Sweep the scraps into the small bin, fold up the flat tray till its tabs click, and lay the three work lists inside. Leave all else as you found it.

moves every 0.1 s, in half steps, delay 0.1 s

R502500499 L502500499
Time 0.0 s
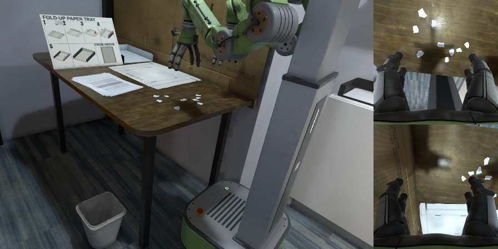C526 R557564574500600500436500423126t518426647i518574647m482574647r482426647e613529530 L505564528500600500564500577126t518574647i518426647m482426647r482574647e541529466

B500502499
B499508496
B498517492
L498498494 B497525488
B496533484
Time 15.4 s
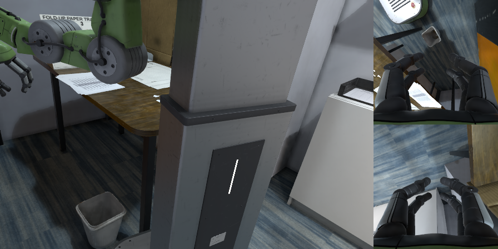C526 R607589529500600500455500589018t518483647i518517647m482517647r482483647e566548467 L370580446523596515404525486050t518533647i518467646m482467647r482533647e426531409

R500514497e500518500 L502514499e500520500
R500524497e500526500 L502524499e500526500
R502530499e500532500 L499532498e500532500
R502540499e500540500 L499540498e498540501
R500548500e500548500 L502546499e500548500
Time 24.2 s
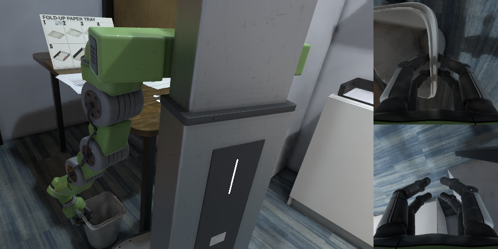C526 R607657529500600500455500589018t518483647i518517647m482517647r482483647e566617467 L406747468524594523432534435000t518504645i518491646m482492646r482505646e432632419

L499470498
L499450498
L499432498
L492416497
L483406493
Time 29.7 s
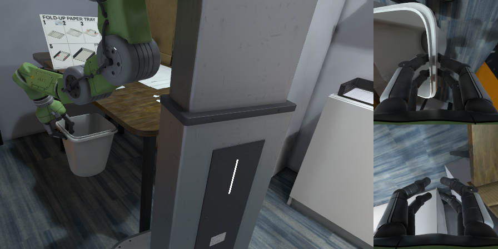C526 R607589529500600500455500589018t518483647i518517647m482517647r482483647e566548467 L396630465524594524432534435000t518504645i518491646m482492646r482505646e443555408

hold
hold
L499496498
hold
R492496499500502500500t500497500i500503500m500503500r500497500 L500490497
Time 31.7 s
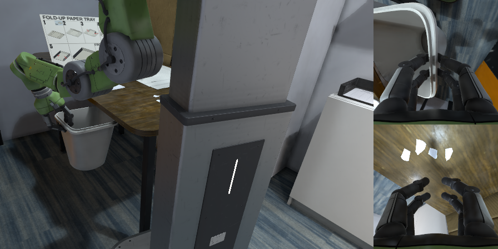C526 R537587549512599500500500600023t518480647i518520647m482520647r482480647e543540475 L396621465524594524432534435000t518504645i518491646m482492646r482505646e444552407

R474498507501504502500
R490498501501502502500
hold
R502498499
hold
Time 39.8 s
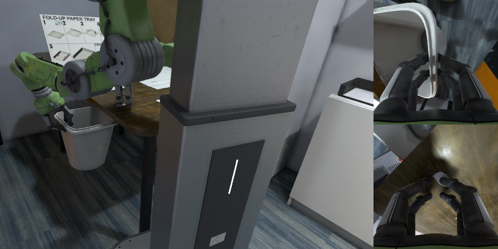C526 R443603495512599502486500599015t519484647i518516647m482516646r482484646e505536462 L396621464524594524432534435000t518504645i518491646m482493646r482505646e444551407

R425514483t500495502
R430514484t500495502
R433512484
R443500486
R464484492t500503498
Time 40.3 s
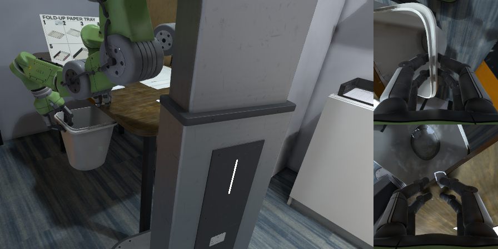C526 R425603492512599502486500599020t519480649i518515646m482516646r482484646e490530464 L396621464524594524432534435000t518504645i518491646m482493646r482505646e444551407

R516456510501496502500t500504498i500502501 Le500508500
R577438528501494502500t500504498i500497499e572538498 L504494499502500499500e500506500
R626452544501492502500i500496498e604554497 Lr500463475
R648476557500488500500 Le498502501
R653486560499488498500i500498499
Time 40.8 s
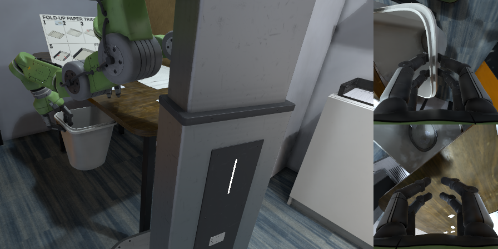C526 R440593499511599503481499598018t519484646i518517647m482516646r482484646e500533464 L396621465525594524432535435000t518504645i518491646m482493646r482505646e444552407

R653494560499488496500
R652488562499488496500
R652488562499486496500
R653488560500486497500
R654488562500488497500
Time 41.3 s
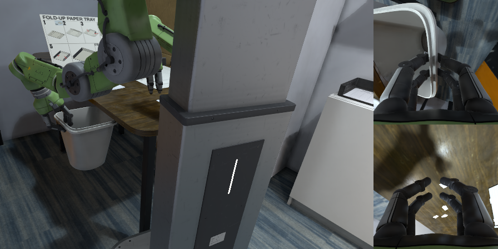C526 R479590515510599504470499595016t519484646i518516646m482516646r482484646e527540461 L396621464525594524432535435000t518504645i518491646m482493646r482505646e444552407

R654488562500488497500e552518492 Le498498501
R646490558500488497500e540520497 L502498499e498496501
R610492542500490497500e527512500
R570494526e514506504 Le500498500
R550496518502496496500
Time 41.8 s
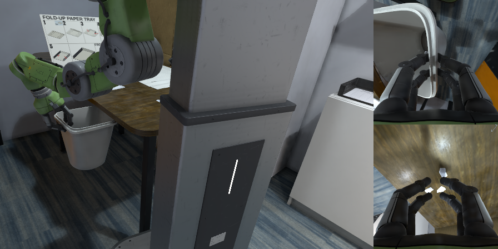C526 R514588529510599505461500592016t519484646i518516646m482516646r482484646e541544459 L396621465525594524432535435000t518504645i518491646m482493646r482505646e444552407

R546496516
R544496517500496497500
R544496517500496500500
R548496519500496500500
R550494518502496499500
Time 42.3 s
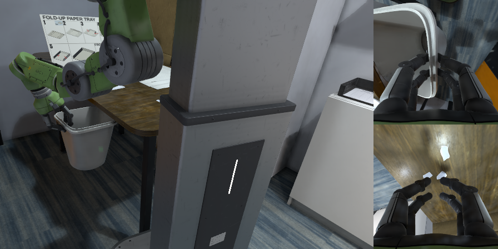C526 R525587534511599505458500591016t519484646i518516646m482516646r482484646e543545460 L396621464525594524432535435000t518504645i518491646m482493646r482505646e444552407

R532496509
hold
R502500499
hold
R502502499t500497500i500503500m500504500r500497500
R500518497500498500500t500495500i500505500m500505500r500495500
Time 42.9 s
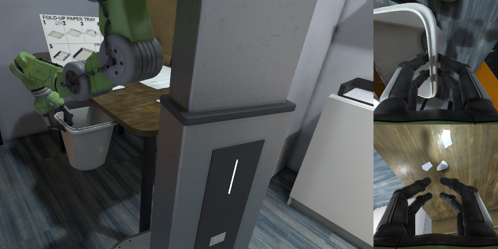C526 R531587536511599506457500590016t519484646i518516646m482516646r482484646e544545461 L396621464525594524432534435000t518504645i518491646m482493646r482505646e444552407

R499538496500496500500i500504500
R496556495500494500500r500497500
R496566495
R499560496501498502500
R500544497501500502500
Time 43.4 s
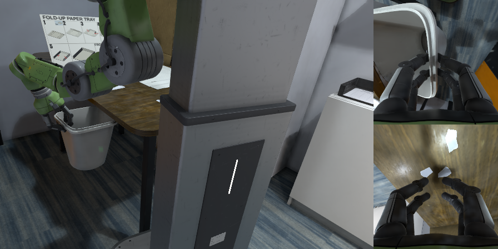C526 R530598535511599505454501589026t519479646i518521647m482520647r482479647e544551459 L396621464525594524432534435000t518504645i518491646m482493646r482505646e444552407

R500522497501508502500
R499510493500522500500
R495510491500538500500
R490510488500552500500t500500501i500502501e497498503 Le498498501
R483510486500558500500e494496505
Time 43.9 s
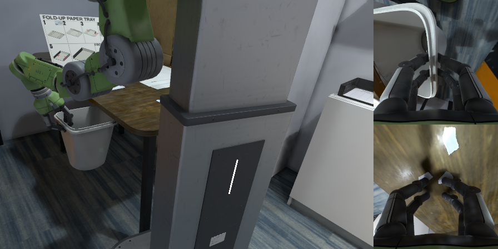C526 R529603535511599504467500594024t518480646i518519646m482520647r482479647e544552459 L396621464525594524432535435000t518504645i518491646m482493646r482505646e444552407

R468510488500550500500 Le502502499
R432510492500514500500
R397510494500478500500t501497502i500504502
R379510489499460498500t501496502
R375510478499458498500t501495502i500504502
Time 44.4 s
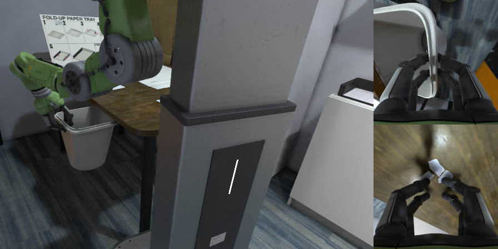C526 R512603533512599502485499599022t518482646i518520646m482520647r482479647e538549464 L396621464525594524432534435000t518504645i518491646m482493646r482505646e444552407

R378510466500462500500i500504502 Li500543463
R381510458500468500500t501495502
R384512449498476501500i500504502
R386512445498484501500
R388512441500488500500e448498501 Le498498501
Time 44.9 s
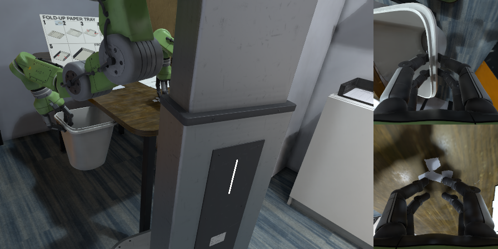C526 R484603526511599506459499591026t518479647i518521647m482520647r482479647e528547465 L396621464525594524432534435000t518504645i518491646m482493646r482505646e444552407

R389512440500490500500
R391512436i500503501
R393512434498496501500t501497501
R395512435498496501500
R400512436500496500500
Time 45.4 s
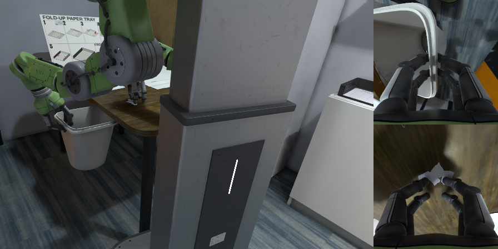C526 R452603510510599506452499588027t518479647i518522647m482520647r482479647e509542465 L396621464525594524432534435000t518504645i518491646m482493646r482505646e444552407

R410512443
R423512448
R434512454t501497500
R439510457
R447502464i500502500
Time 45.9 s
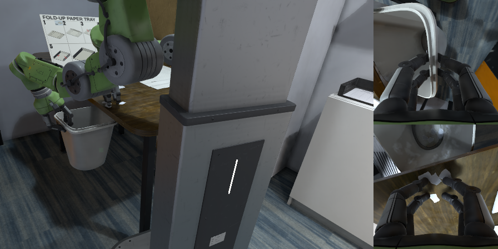C526 R431603498511599507450499587027t518479647i518521647m482520647r482479647e496536464 L396621464525594524432534435000t518504645i518491646m482493646r482505646e444552407

R465488475i500503501
R508460512498494501500t499502500e508492506
R554438553497488503500t499503500i500499500e545508519
R593452589495482504500 Le498502501
R611478610495478504500
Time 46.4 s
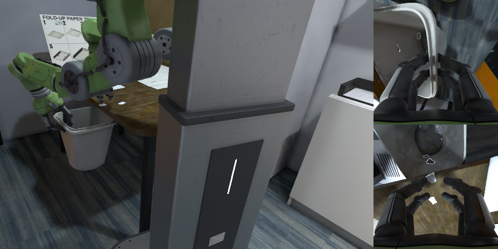C526 R428596498510599506447500585029t519478647i518523647m482520647r482479647e494533465 L395621464525594524432535435000t518504645i518491646m482493646r482505646e444551407

R618492620495474504500
R615492623495472504500i500499500
R613494621495474504500
R614492619495474504500
R610492611495476504500
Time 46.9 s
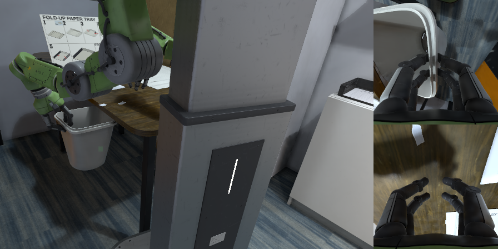C526 R457593529503600503429500570026t518479647i518521647m482520647r482479647e512539476 L396621464525594524432535435000t518504645i518491646m482493646r482505646e444552407

R600492603497478503500
R575496578498482501500
R550496552501488502500
R525496523
hold
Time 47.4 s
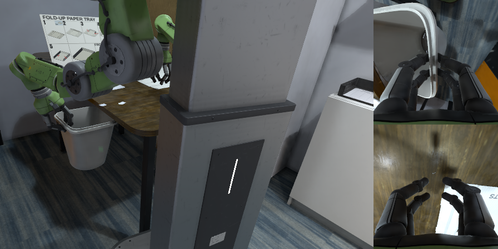C526 R479592553500600500417500556026t518479647i518521647m482520647r482479647e520538488 L396621465525594524432534435000t518504645i518491646m482493646r482505646e444552407

R502498499500500500500
hold
hold
R489500481502504499500t500503500i500496500m500497500r500503500
R475504459503510497500t500505500i500494500m500492500r500508500e490512474
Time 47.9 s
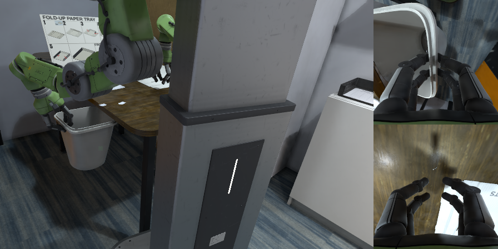C526 R480592554500600500417500556026t518479647i518521647m482520647r482479647e521538488 L396621464525594524432535435000t518504645i518491646m482493646r482505646e444552407

R454508429505518496500t500505500i500494500m500495500r500507500e485518458
R434510406505526496500t500505500i500494500m500495500r500505500e479516449
R423514390505530493500t500505500i500494500m500495500r500505500e473512444
R420516384505530493500t500504499i500494498m500494498r500506498e471504446 Le497500503
R418516381505532493500t500513494i500481491m500481491r500519491
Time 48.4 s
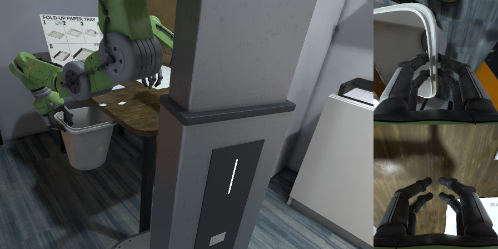C526 R466594535504600504429500570011t518487647i518513647m482513647r482487647e516542477 L396621464525594524432535435000t518504645i518491646m482493646r482505646e444552407

R420516384505532496500t500503499i500495498m500496499r500504499
R433520402503526497500t500508497i500489495m500489496r500510496
R451526426503520497500t500501500i500498500m500498500r500502500
R473534460t500497502i500506503m500504502r500496502
R488538484
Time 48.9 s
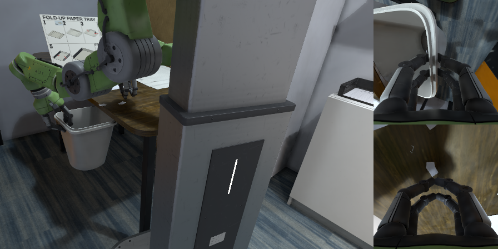C526 R447599508511599507448500586000t518493645i518505644m482506645r482494645e508540465 L396621464525594524432535435000t518504645i518491646m482493646r482505646e444552407

R481524487
R465514475
R446512465 Lm500545461r500463476
R436512460t501496502i500504502
R434512457e447484493
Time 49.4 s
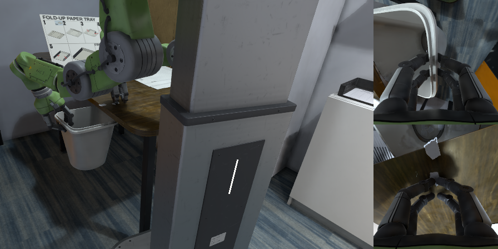C526 R439603502510599507450499586000t518492645i518508645m482510646r482490646e501539465 L396621464525594524432534435000t518504645i518491646m482493646r482505646e444552407

R440510459t501495502i500505502e449484494
R456496467t501494503i500506503e461482494 Le500504500
R476478481t501494503
R521454521497490503500t500499501
R568442563495480507500t500502499i500499499
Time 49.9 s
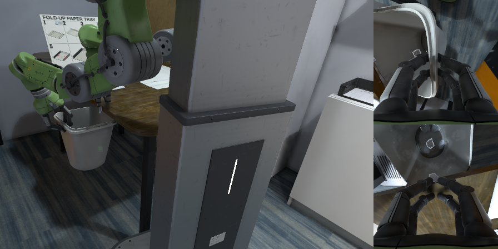C526 R424602493511599506449500586009t519487648i518512648m482510646r482490646e490533463 L396621464525594524432534435000t518504645i518491646m482493646r482505646e444553407

R604458592494470508500i500498499
R617476607492464507500i500498499
R616488609492462507500
R605490600494464505500
R583492577495474504500
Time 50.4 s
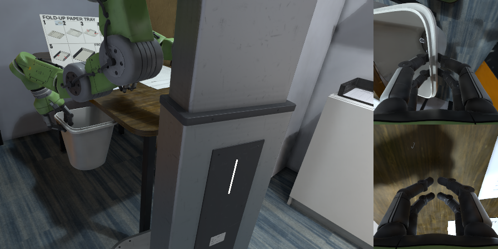C526 R448593516502600503428500570006t519489647i518511647m482510646r482490646e509538470 L396621464525594524432535435000t518504645i518491646m482493646r482505646e444553407

R555492551497482503500
R529496525
hold
hold
hold
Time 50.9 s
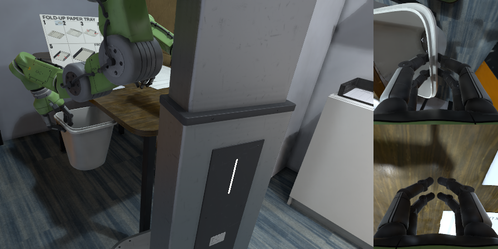C526 R460592528500600500419500559006t519489647i518511647m482510646r482490646e516539475 L396621464525594524432535435000t518504645i518491646m482493646r482505646e444553407

hold
Rt500497501i500502501m500504501r500496501
Rt500482505i500518505m500519505r500481505
Rt500463505i500540505m500541505r500459505
Rt500450500i500554499m500554500r500446500
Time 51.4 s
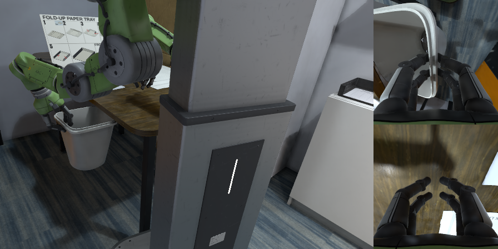C526 R460592528500600500419500559042t519470652i518528652m482528652r482472652e515539475 L396621464525594524432535435000t518504645i518491646m482493646r482505646e444553407

Rt500458495i500546494m500546495r500454495
Rt500473495i500527494m500527494r500473494
Rt500487496
hold
Rt500498499
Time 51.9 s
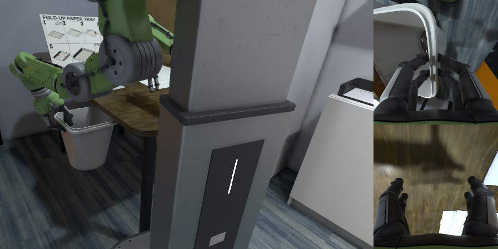C526 R460592528500600500419500559126t519426647i518573647m482573647r482427647e515539475 L396621464525594524432535435000t518504645i518491646m482493646r482505646e444553407

Rt500501500
Rt500508501i500496500m500495500r500505500
R504500502t500507501
R505500503t500505500i500496500m500495500r500505500
R505500503t500502500i500496500m500496500r500504500
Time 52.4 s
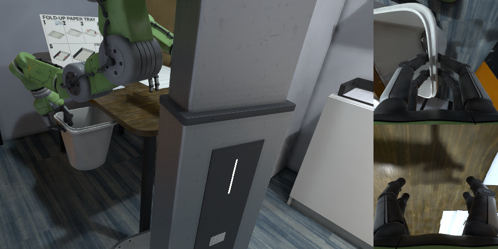C526 R460592528500600500419500559122t519432647i518569647m482569647r482431647e516539475 L396621464525594524432535435000t518504645i518491646m482493646r482505646e444553407

R507500505502500499500t500502500i500496500m500496500r500504500
R508500506t500502500i500496500m500496500r500504500
R508500506t500503500i500497500m500496500r500504500
R509502508i500497500m500496500r500504500
R511502509502498499500t500503499i500497499m500496499r500504499
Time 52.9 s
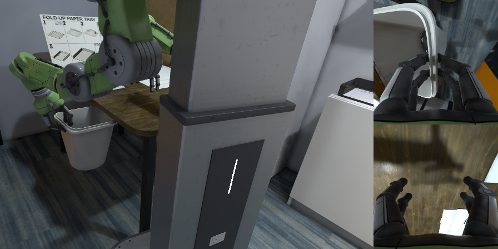C526 R462592530501600501419500559112t519436647i518563647m482562647r482438647e516539475 L396621464525594524432535435000t518504645i518491646m482493646r482505646e444553407

R511502509t500503499i500497499m500496499r500504499
R511502509t500503500i500496500m500496500r500504500
R512502511503500500500t500504500i500495500m500495500r500506500
R512502514t500504500i500495500m500494500r500506500
R515504514502500499500t500504500i500495500m500495500r500505500
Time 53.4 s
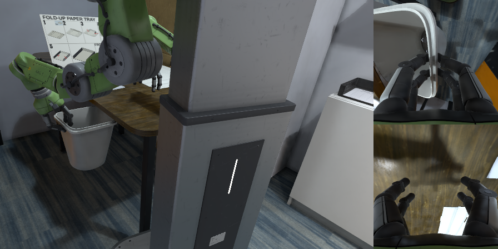C526 R464593533501600502419500558100t519441647i518557647m482555647r482445646e516540476 L396621464525594524432535435000t518504645i518491646m482493646r482505646e444553407

R516504515502500499500t500503500i500495500m500495500r500505500
R514506517503500497500t500503500i500495500m500494500r500506500
R516504518t500504500i500495500
R517506517504498499500t500504500i500495500m500495500r500505500
R519504518t500505500i500495500m500495498r500505498
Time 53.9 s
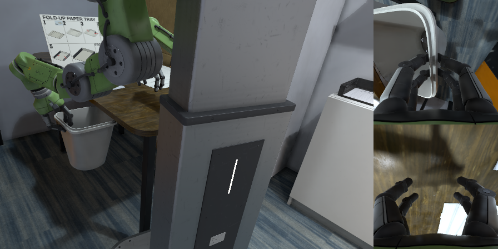C526 R468595538503600504419500558087t519447647i518550647m482548646r482453646e517541478 L396621464525594524432535435000t518504645i518491646m482493646r482505646e444553407

R517506520t500504500i500495500m500495497r500505496
R518504521503500497500t500505500i500495498m500493493r500506493
R518506521t500504500i500495496m500495493r500505493
R518506521503498497500t500504500i500494493m500495493r500505493
R520506520504498499500t500504498i500495493m500496493r500505493
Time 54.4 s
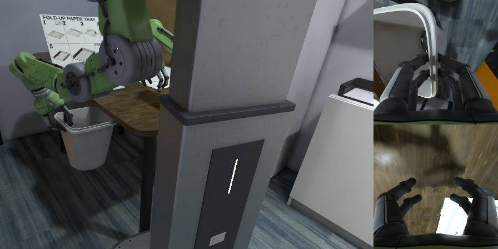C526 R472597544505600506418500557072t519454647i518542644m482538639r482462639e518541480 L396621464525594524432535435000t518504645i518491646m482493646r482505646e444553407

R519506518t500505496i500495493m500495493r500505493
R517504520504500499500t500506493i500496493m500495494r500504495
R517504520i500495493m500495497r500504497
R516506518502500499500t500506492i500495495m500496499r500504499
R516506518502498499500t500505493i500495497m500495500r500505500
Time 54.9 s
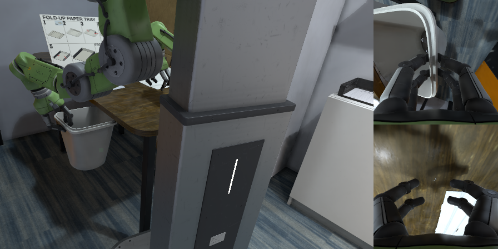C526 R477599550506599509417500556053t519463638i518532632m482530630r482470630e519542482 L396621464525594524432535435000t518504645i518491646m482493646r482505646e444553407

R517504517503498497500t500505493i500496499m500495500r500505500
R516504515t500504495i500495499m500495500r500505500
R512504514503500500500t500504497i500495500m500495500r500505500
R512506511503500500500t500504499i500495500m500495500r500505500
R511506509t500503500i500495500m500495500r500505500
